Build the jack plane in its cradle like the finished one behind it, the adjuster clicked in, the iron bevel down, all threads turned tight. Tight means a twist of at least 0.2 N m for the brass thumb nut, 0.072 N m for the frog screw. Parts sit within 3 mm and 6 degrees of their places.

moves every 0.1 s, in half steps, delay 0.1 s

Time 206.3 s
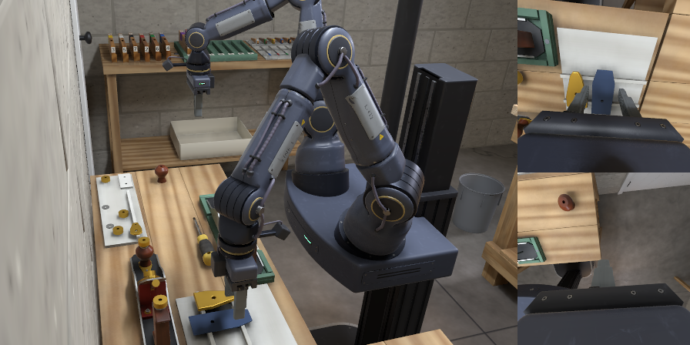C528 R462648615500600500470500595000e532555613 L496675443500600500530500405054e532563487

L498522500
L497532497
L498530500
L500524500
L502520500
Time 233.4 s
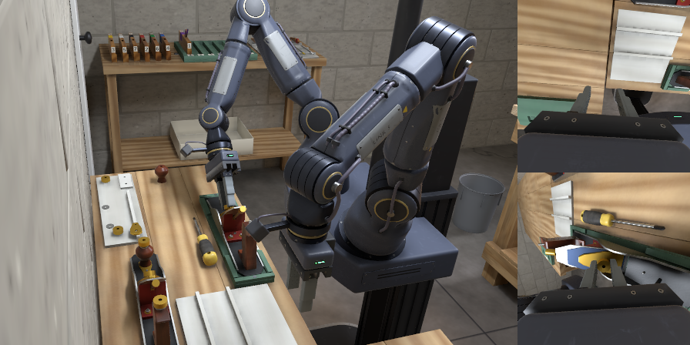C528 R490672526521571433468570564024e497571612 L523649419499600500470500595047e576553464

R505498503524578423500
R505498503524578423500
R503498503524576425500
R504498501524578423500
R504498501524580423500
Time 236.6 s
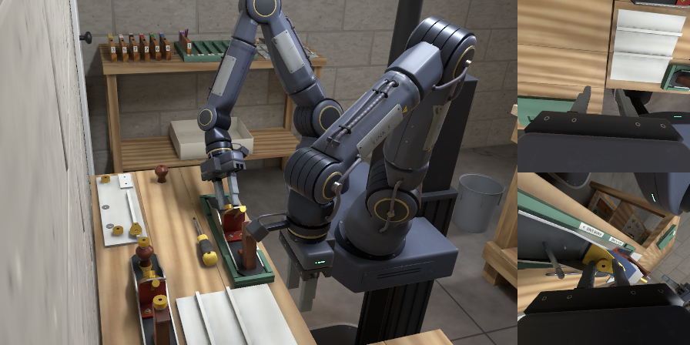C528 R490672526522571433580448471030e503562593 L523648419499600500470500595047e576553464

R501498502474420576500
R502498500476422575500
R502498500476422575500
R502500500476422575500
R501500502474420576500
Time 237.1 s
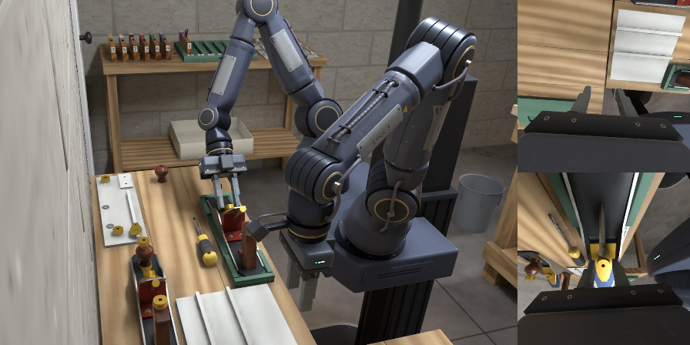C528 R490672526522571433590511542030e501564600 L523648419499600500470500595047e576553464

R501498502474420576500
R501498502476422575500
R502500500476420577500
R502500500476420577500
R502500500476420577500
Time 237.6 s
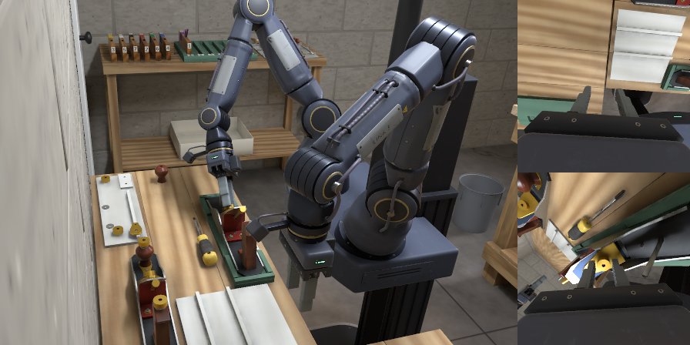C528 R490672526522571433517565574030e499568607 L523648420499600500470500595047e576553464

R502498500476422575500
R502498500476420575500
R501498502476420575500
R501500502474420576500
R502500500474420576500
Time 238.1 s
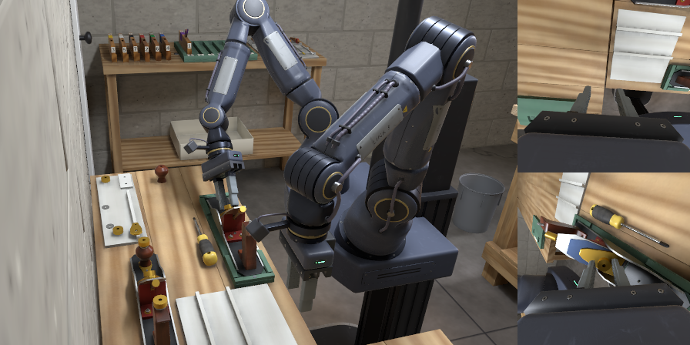C528 R490672526522571433428558538030e496573614 L523648420499600500470500595047e576553464

R502498500476422575500
R502498500476424575500
R502500500476422575500
R502500500476422575500
R500498502476422575500
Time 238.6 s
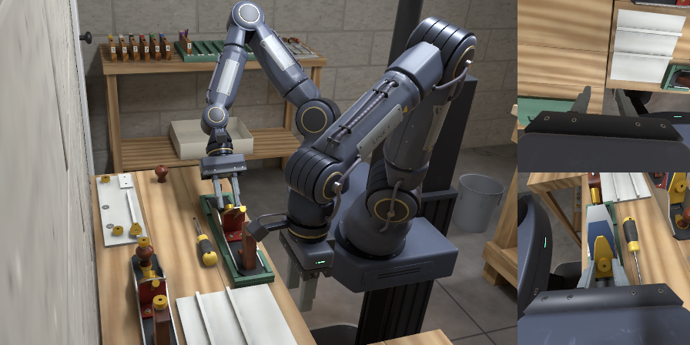C528 R490673526522571433406497466030e494580623 L523648420499600500470500595047e576553464

R501498502475422574500
R502500500475420574500
R502500500476422575500
R502498500476422577500
R502498500478428569470
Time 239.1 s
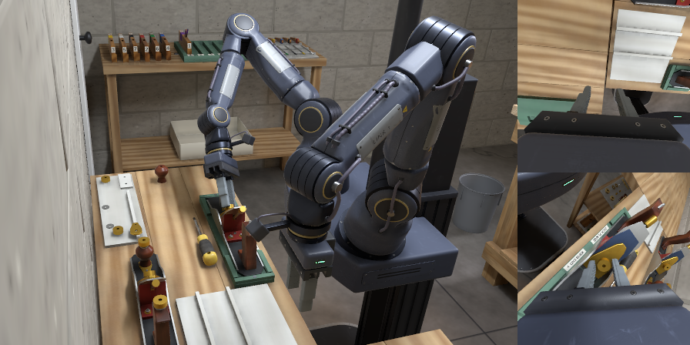C528 R490673526522571433472439426030e491590631 L523648420499600500470500595047e576553464

R502500500485452546500
hold
hold
hold
hold
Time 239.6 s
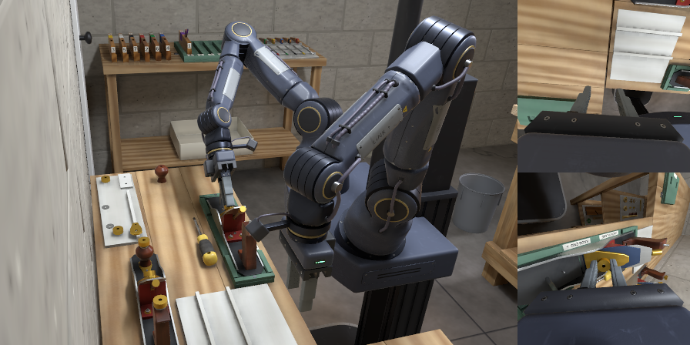C528 R490672526522571433520429432023e490596635 L523648420499600500470500595047e576553464

R502500500500500500500
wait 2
R502500500509532469500
R502500500520562439500
R502500500524578425500
R502500500524580423500e512452468
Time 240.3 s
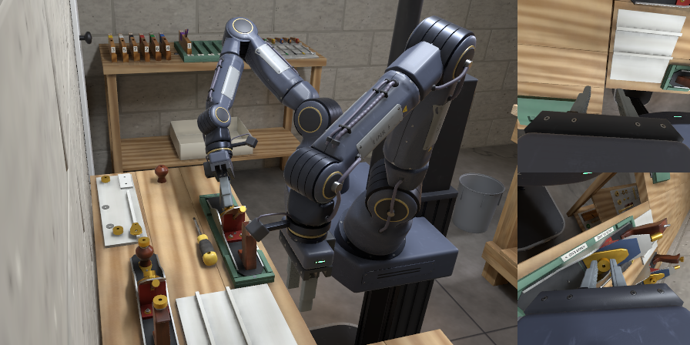C528 R490672526522570433481435426023e490593633 L523648420499600500470500595047e576553464

R502500500526580424500
R501500502526580424500
R501500502525578426500
R501500502526580424500
R503500503526580424500
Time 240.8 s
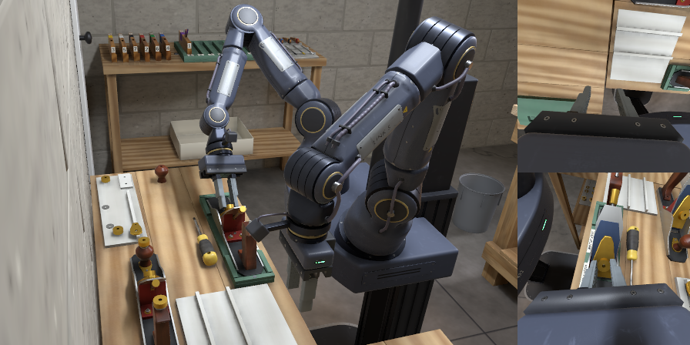C528 R490672526522570432409490460023e493582625 L523648420499600500470500595047e576553464

R503500503526580424500
R503500503526578424500
R504500501524576423500
R504500501524576425500
R504500501526578424500
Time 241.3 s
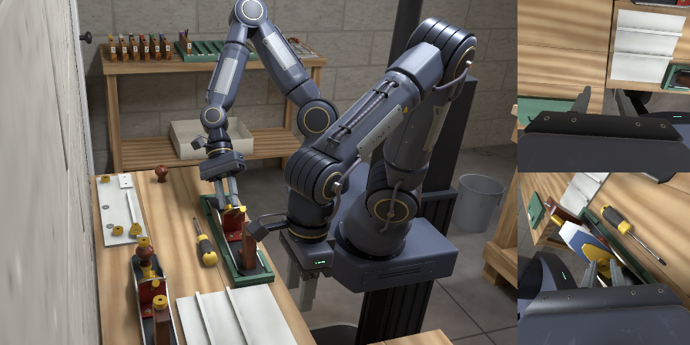C528 R490672526522570432422554531023e496575617 L523648419499600500470500595047e576553464

R504500501524578423500
R504500501524576425500
R504500501524576425500
R504500501524578425500
R504500501524580421500
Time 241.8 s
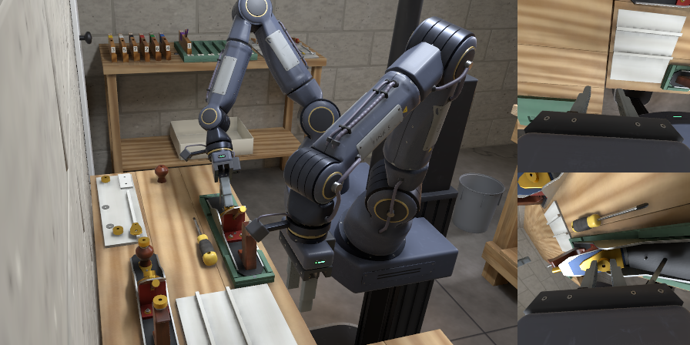C528 R490673526521571433507568573023e498569609 L523648420499600500470500595047e576553464

R504500501524576425500
R504498501524576425500
R504498501524578423500
R504498501524578423500
R504498501524576425500
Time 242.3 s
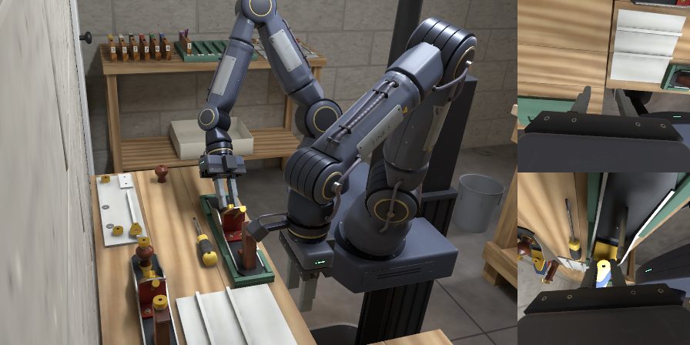C528 R490673526522571433586519547023e501565601 L523649419499600500470500595047e576553464

R504498501524578425500
R504498501524578423500
R504498501524580423500
R502498500524578423500
R502498500524578423500
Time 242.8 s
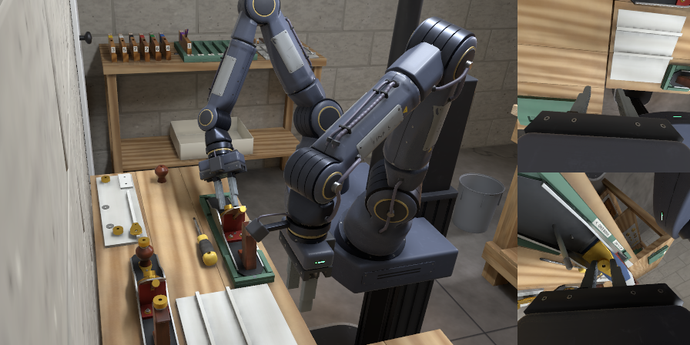C528 R490673526522571433585453478023e503563594 L523648419499600500470500595047e576553464

R502498500524578425500
R502500500524578425500
R502500500523574427500
R502500500515548454500
hold
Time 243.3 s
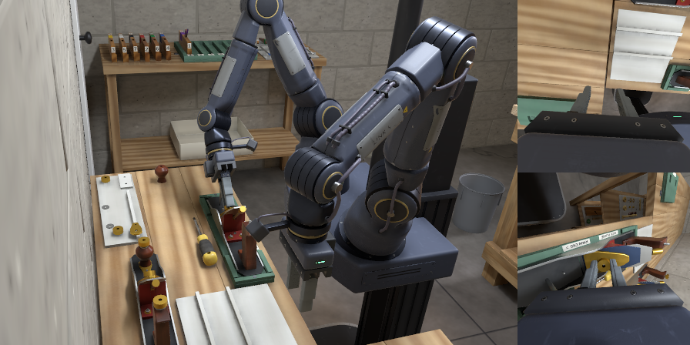C528 R490673526522571433511430430023e504561588 L523648419499600500470500595047e576553464

hold
R502500500500500500500
hold
R502500500500500500510
R502500500500500500508
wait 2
R501498502499494506500
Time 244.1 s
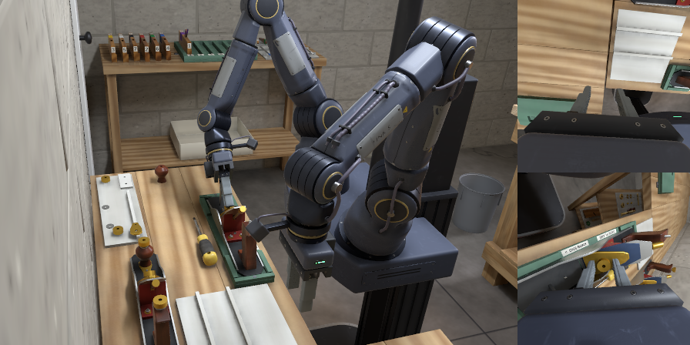C528 R490673526522571433506430429033e504561587 L523649419499600500470500595047e576553464

R501498502491468531500
R501498502481440557500
R501500502477424573500
R501498502476422575500
R502498500476420577500
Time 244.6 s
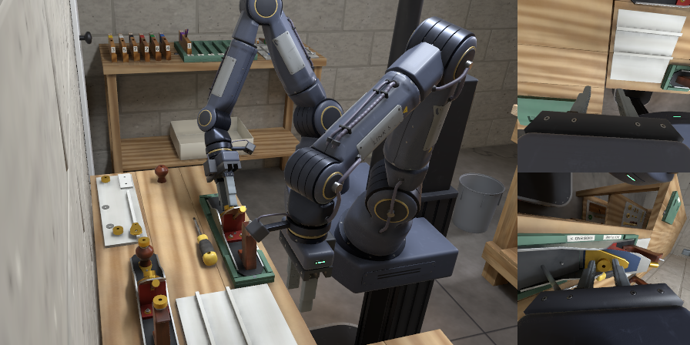C528 R490673526522571433552433446031e503562590 L523648419499600500470500595047e576553464

R502498500475422574500
R500500500475422574500
R501500502474420576500
R501498502476422577500
R501498502476420577500
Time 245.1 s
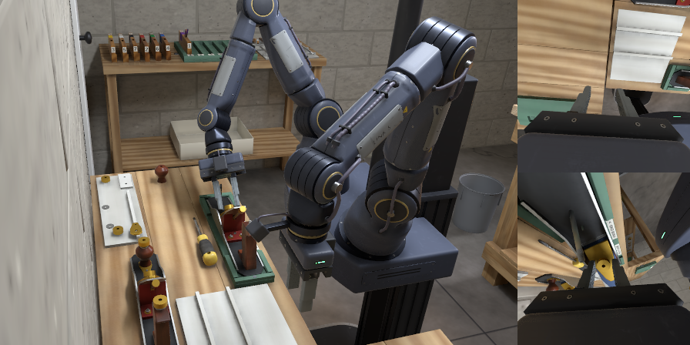C528 R490673526522571433598484515031e501564597 L523648419499600500470500595047e576553464

R502498500476420577500
R502500500476420575500
R502500500476420575500
R500500500474420576500
R501498502474420576500
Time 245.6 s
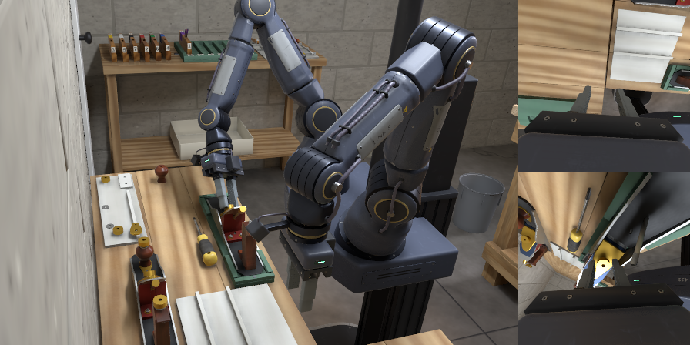C528 R490673526522571433553549569031e500566603 L523648420499600500470500595047e576553464

R501498502476422575500
R502498500476420577500
R502500500476422575500
R501500502477422573500
R504500501476422575500
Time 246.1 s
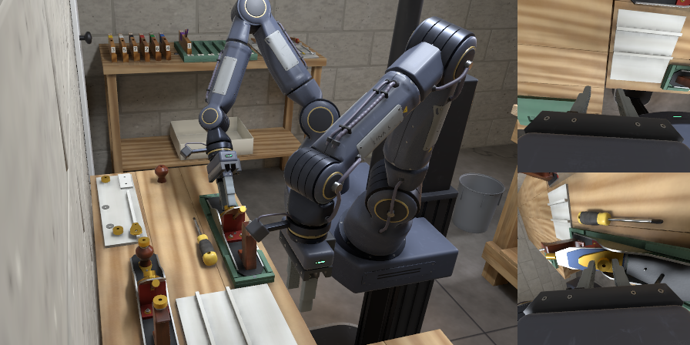C528 R490673526522571433459569559031e497571611 L523648420499600500470500595047e576553464

R502498500474422576500
R502498500475422574500
R500498502476422575500
R502500500476422575500
R502500500476420577500
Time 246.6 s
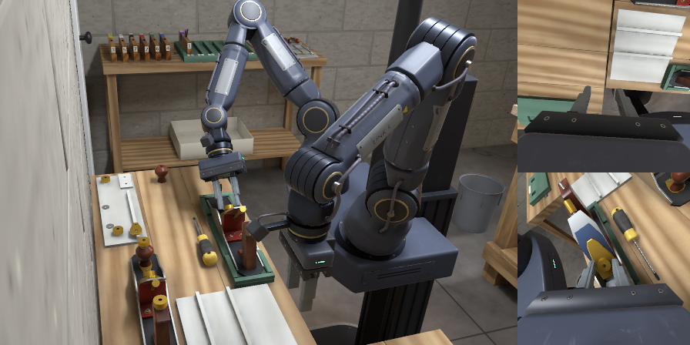C528 R490673526522571433403525495031e495577619 L523648420499600500470500595047e576553464

R502500500476420577500
R501498502476422575500
R501498502476422575500
R502500500475422574500
R502500500475420574500
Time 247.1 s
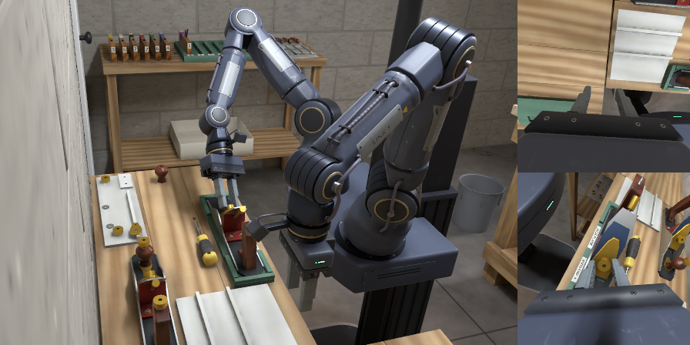C528 R490673526522571433437458435031e492585627 L523648420499600500470500595047e576553464

R502500500476422575500
R502498500477428571469
R502498500485452546500e495522513
hold
R502500500500498502500
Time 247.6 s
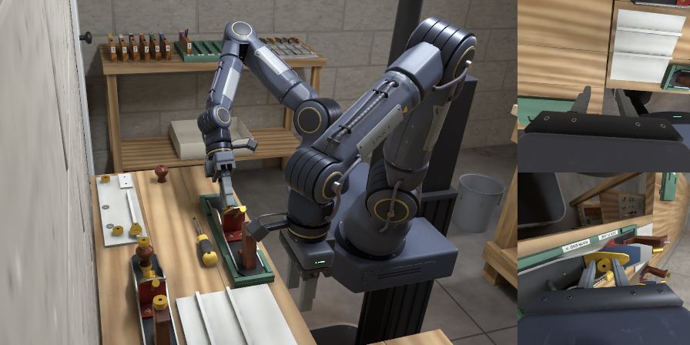C528 R490673526522571433518429432031e490595634 L523648420499600500470500595047e576553464

hold
R502500500
hold
hold
R502500500509532469500
R502500500520564441500
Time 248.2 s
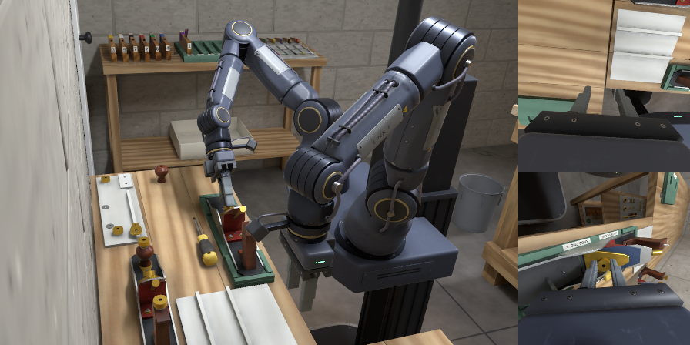C528 R490672526522571433517429432023e490595634 L523648420499600500470500595047e576553464

R502500500525578426500
R502500500526578424500
R502500500526580424500
R504500501525580426500
R504500501525578426500
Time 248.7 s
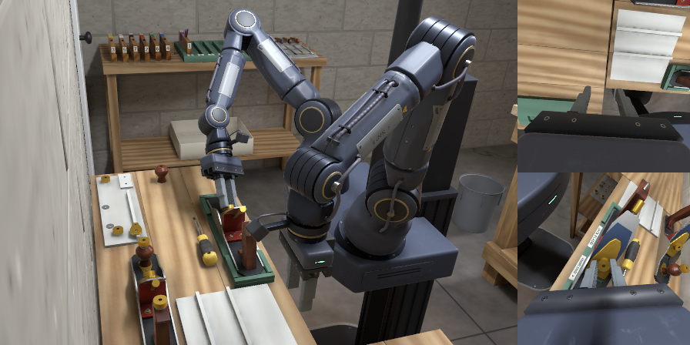C528 R490673526522570433430464439023e492585627 L523648420499600500470500595047e576553464

R504500501524578423500
R504500501524578425500
R504500501526578424500
R504500501525578426500
R504500501526578424500
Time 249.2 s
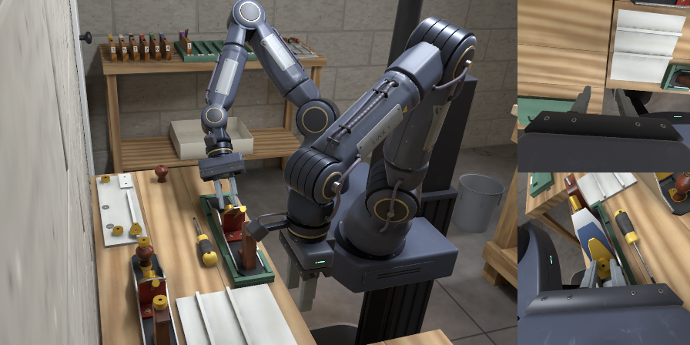C528 R490673526522571433405532503023e495577620 L523648420499600500470500595047e576553464

R504500501524576425500
R504500501524578423500
R504500501524578425500
R504500501524576425500
R504500501524576425500
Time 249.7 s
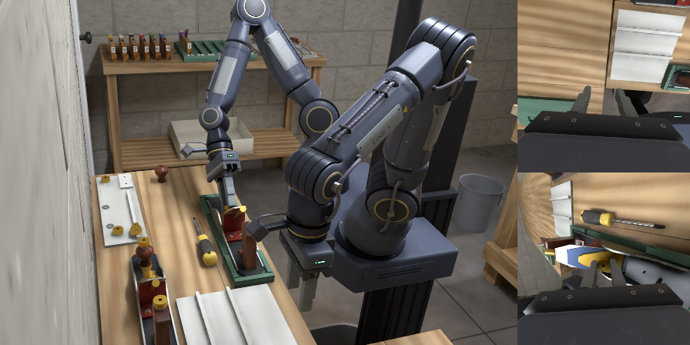C528 R490673526522571432468570563023e497571612 L523648419499600500470500595047e576553464

R504500501524578423500
R504500501524578423500
R504500501524578423500
R504500501524578423500
R504500501524578425500
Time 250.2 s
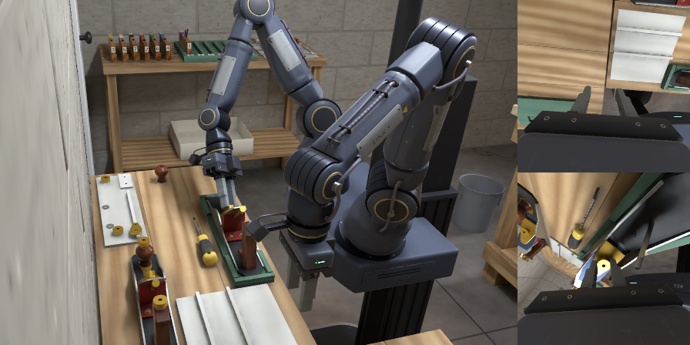C528 R490673526522571433562544565023e499566604 L523648419499600500470500595047e576553464

R504500501524576425500
R504500501524578423500
R504500501524578423500
R504500501524578423500
R504500501524576425500
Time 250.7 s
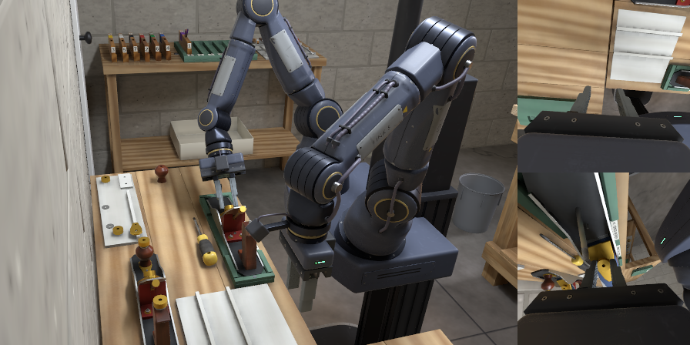C528 R490673526522571432597476506023e502564597 L523648419499600500470500595047e576553464

R504500501524576425500
R504500501524578423500
R504500501524576423500
R504500501524578423500
R504500501523572429500
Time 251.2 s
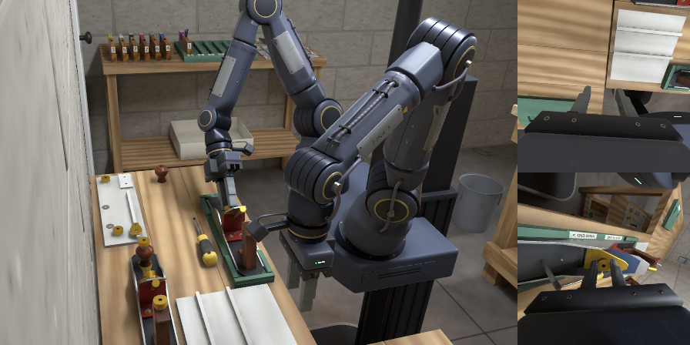C528 R490673526522571433543431442023e503562590 L523649419499600500470500595047e576553464

R504500501515546454500
R504500501506518481500
hold
hold
R502500500500498500510
R502500500500498500508
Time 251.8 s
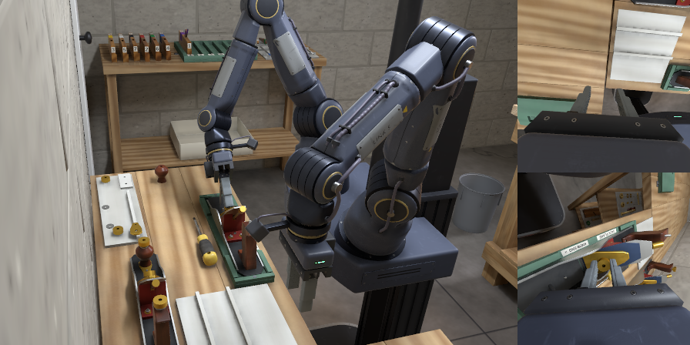C528 R490673526522571433505430428023e504561587 L523648419499600500470500595047e576553464

hold
hold
R502500500499494506500
R502498500489468530500
R501498502480440559500
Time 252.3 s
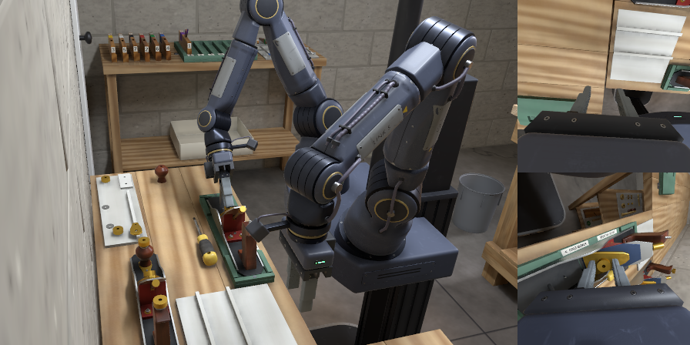C528 R490673526522571433511430429031e504561587 L523649419499600500470500595047e576553464

R501498502477426573500
R501500502476422575500
R501500502476422575500
R500500502476420577500
R502498500476420575500
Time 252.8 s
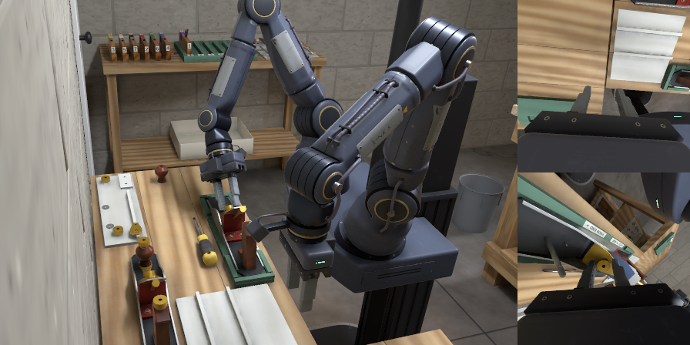C528 R490673526522571433585453478031e502562593 L523648419499600500470500595047e576553464

R502498500475420574500
R501498502475422574500
R501500502474420576500
R502498500476420577500
R502500500476422575500
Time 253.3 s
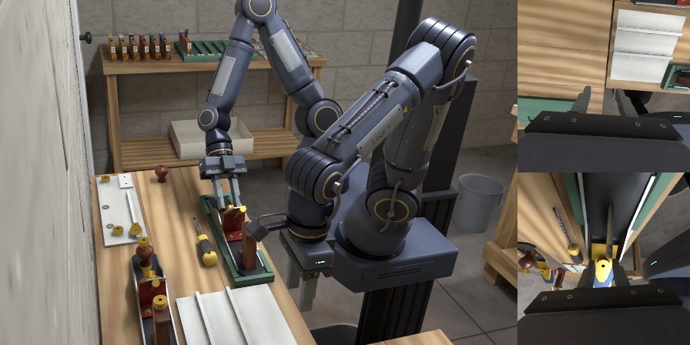C528 R490673526522571433586519548031e500565599 L523648420499600500470500595047e576553464

R502498500476422577500
R501500502474420576500
R501498502476422575500
R500500500477422573500
R502498500476420575500
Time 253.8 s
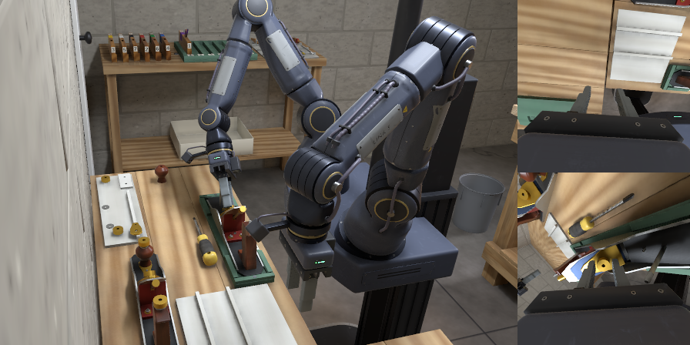C528 R490673526522571433506568573031e498568606 L523648420499600500470500595047e576553464

R502500500475422574500
R501500502475422574500
R501500502476420577500
R502498500476424575500
R504498501476422575500
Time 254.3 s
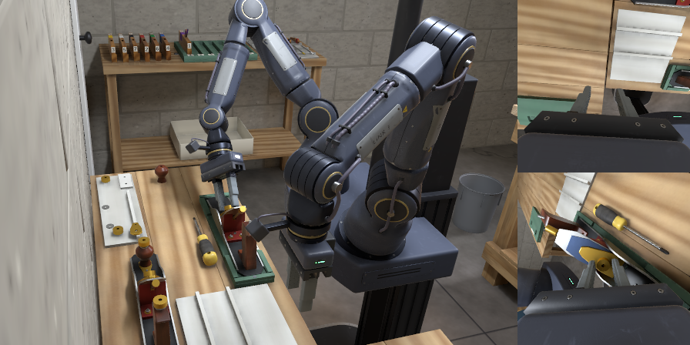C528 R490673526522571433421554531031e496573614 L523648420499600500470500595047e576553464

R502498500476420575500
R500500500476422575500
R502500500474420576500
R503500503475422574500e491528529
R501498502476422575500
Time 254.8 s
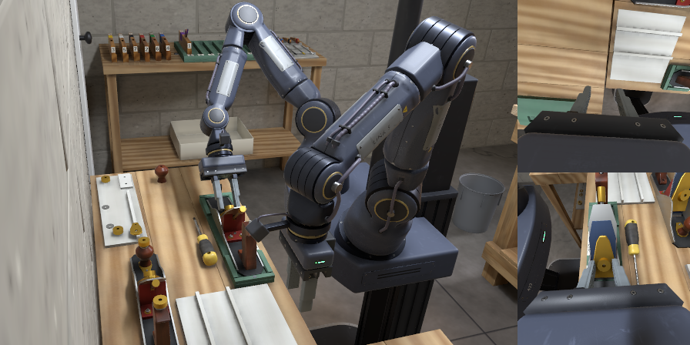C528 R490673526522571433409490459031e493580622 L523648420499600500470500595047e576553464

R502498500476422575500
R502498500476422575500
R502500500474420576500
R502500500475422574500
R500500500478428569469
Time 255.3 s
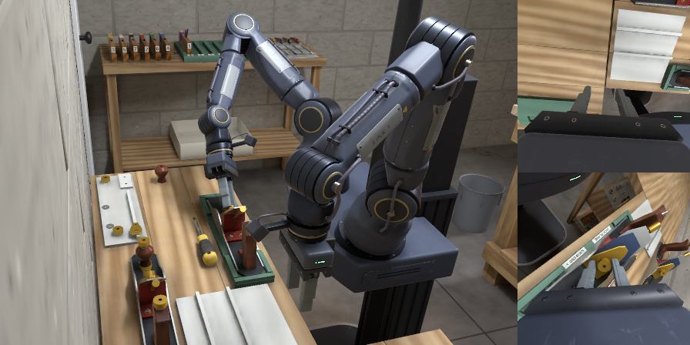C528 R490673526522571433481436426031e491589630 L523648420499600500470500595047e576553464

R502498500485452546500
R502498500
R502500500500498502500
hold
hold
hold
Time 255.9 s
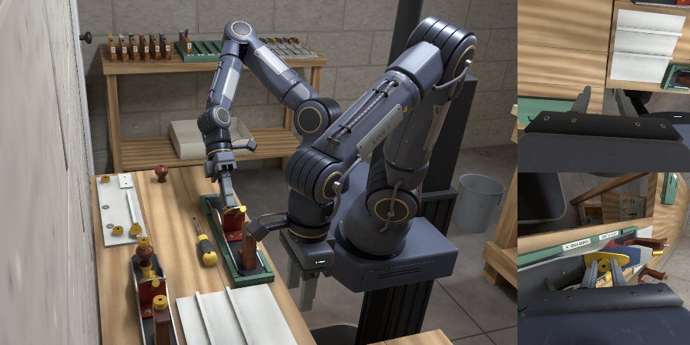C528 R490673526522571433519429432024e490595634 L523648420499600500470500595047e576553464

hold
R502500500511532472500
R502500500520562441500
R502500500524578425500
R502500500525578426500
R502500500525576428500
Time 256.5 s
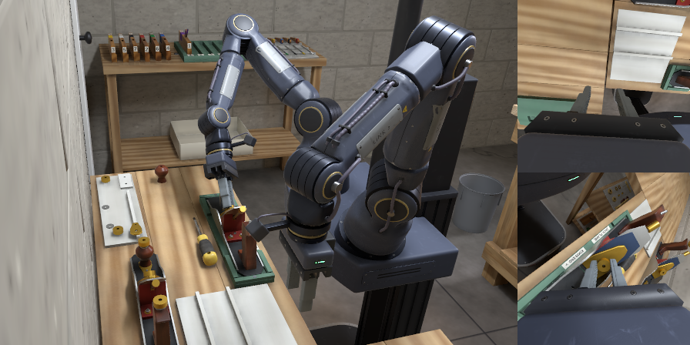C528 R490673526522570432463442428024e491590630 L523648420499600500470500595047e576553464

R502500500525576428500
R501500502525576428500
R501500502525578426500
R503500503524578425500
R504500501523576427500
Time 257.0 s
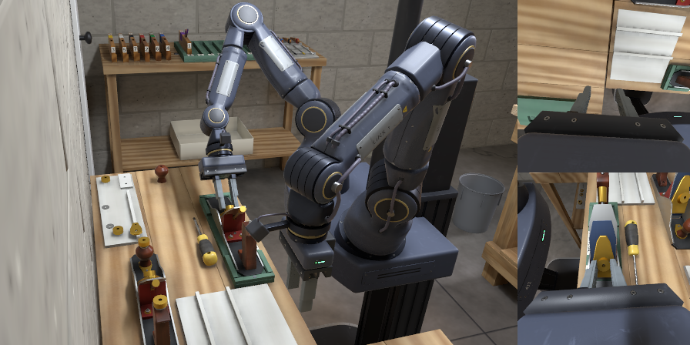C528 R490673526522571433404502471023e493580623 L523648420499600500470500595047e576553464

R504500501524578425500
R502500500526576426500
R502500500525576426500
R502500500524576425500
R502500500523576427500
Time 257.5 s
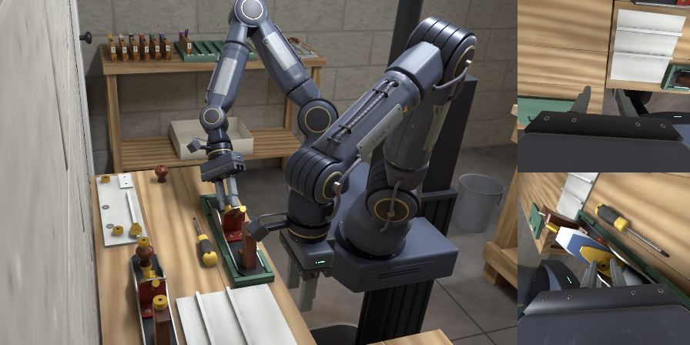C528 R490673526522571433431560540023e496573615 L523648420499600500470500595047e576553464

R502500500524578425500
R502500500524576425500
R502500500525576428500
R502500500525576428500
R502500500523576427500
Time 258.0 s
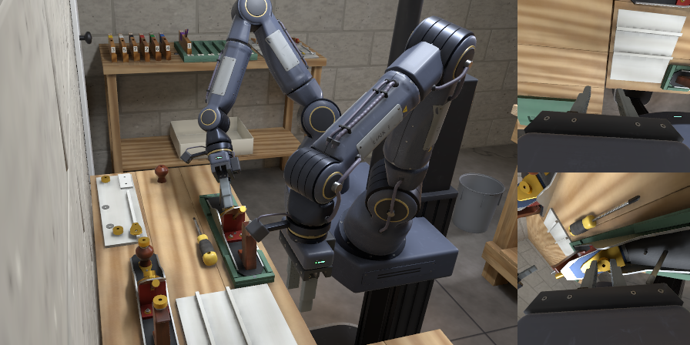C528 R490673526522571433519564574023e498568607 L523648420499600500470500595047e576553464

R502500500523576427500
R502500500525576428500
R502500500525576428500
R502500500524576425500
R502500500524578425500
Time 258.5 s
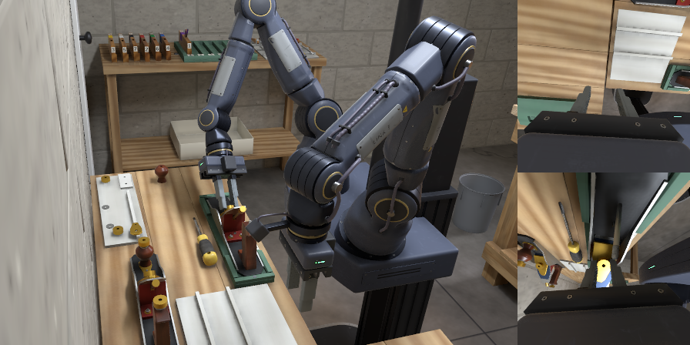C528 R490673526522571433590512542023e500565600 L523648419499600500470500595047e576553464

R504500501525578426500
R504500501525576426500
R504500501523576427500
R504500501524578425500
R504500501524578425500
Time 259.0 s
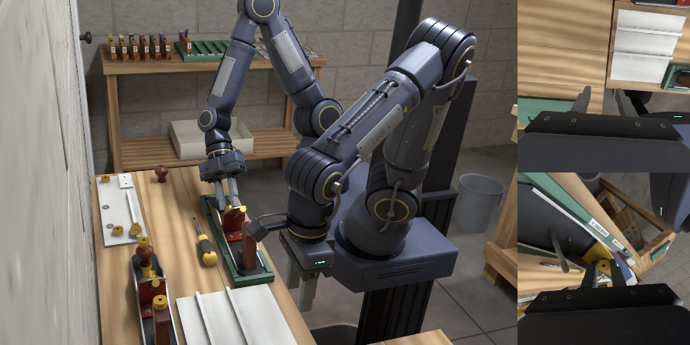C528 R490673526522571433581449472023e502563593 L523648419499600500470500595047e576553464

R504500501523576427500
R504500501522572431500
R504500501514544456500
R504500501506518481500
hold
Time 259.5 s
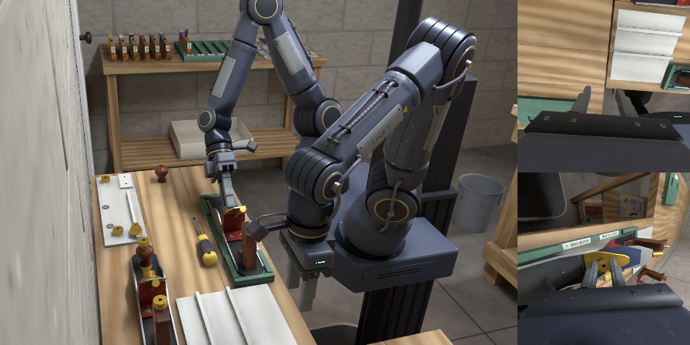C528 R490673526522571433521429432023e504561588 L523648419499600500470500595047e576553464

hold
R504500501506516485500
R504500501509528471500
R504500501507522477500
R504500501502510490500
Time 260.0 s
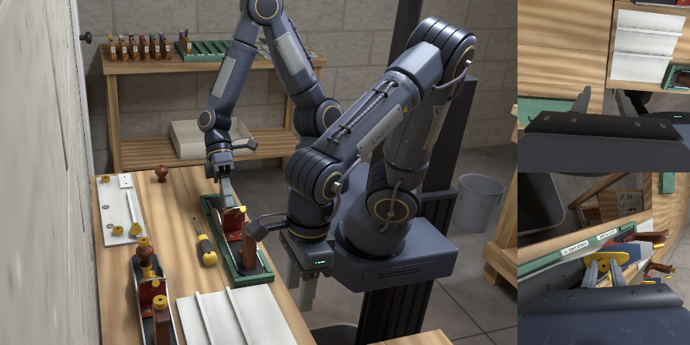C528 R490673526522571433504430428023e504561587 L523649419499600500470500595047e576553464

hold
hold
R504500501500500498510
R504500501500500498508
hold
hold
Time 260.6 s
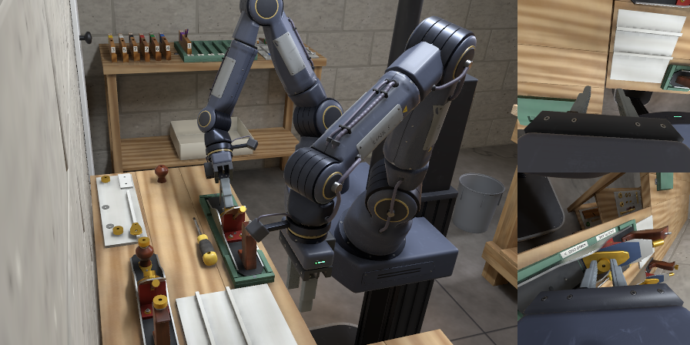C528 R490673526522571433501431428031e504561586 L523648419499600500470500595047e576553464

R499496504
R494480515
R488466526501498504500
R476466517505480522500
R461478499511460540504
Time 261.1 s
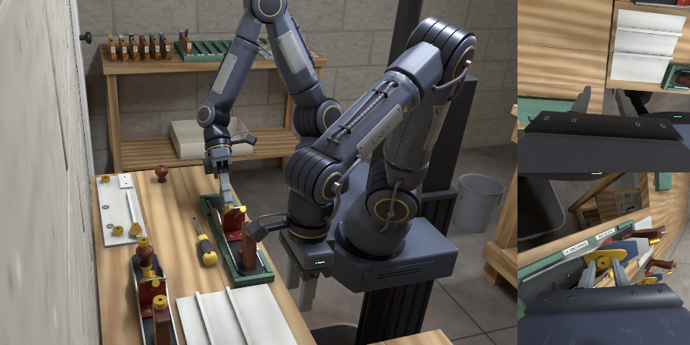C528 R489670528522571433502431428031e507559589 L523649419499600500470500595047e576553464

R440488484517446549500
R427492477517444549506
R414496472518442547500
R406498470519440543500
R399502468520438539500
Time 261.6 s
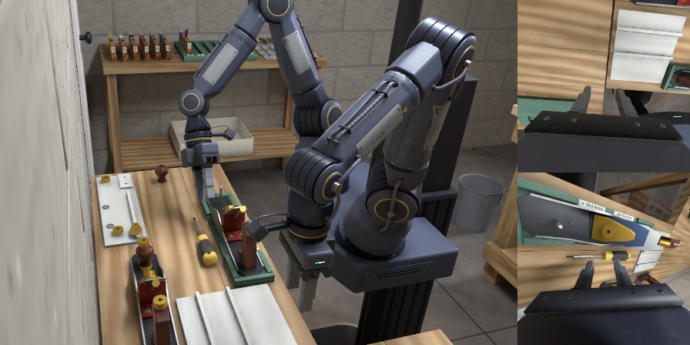C528 R473666524516586452558452434037e509558581 L523648419499600500470500595047e576553464

R399506468520438536504
R401512469521436532500
R408514472522436528500
R415520476523432526500
R430524482524432522500
